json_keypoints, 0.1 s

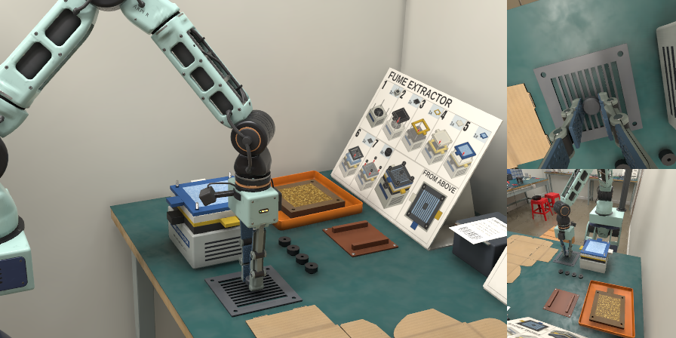R 488 -130 35, 1 0 -100, -1 100 0, 25. Base. Camera -48 -1366 806, 37 85 -38, 92 -39 1
{"arm": {"points": [487.6, -130.8, 155.1, 488.5, -152.6, 35.0, 488.2, -108.0, 35.2]}, "base": [0.0, 0.0, 0.000]}

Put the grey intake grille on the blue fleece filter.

{"arm": {"points": [487.5, -130.8, 157.1, 488.5, -146.2, 37.1, 488.3, -114.4, 37.2]}, "base": [-0.1, -0.1, 0.000]}
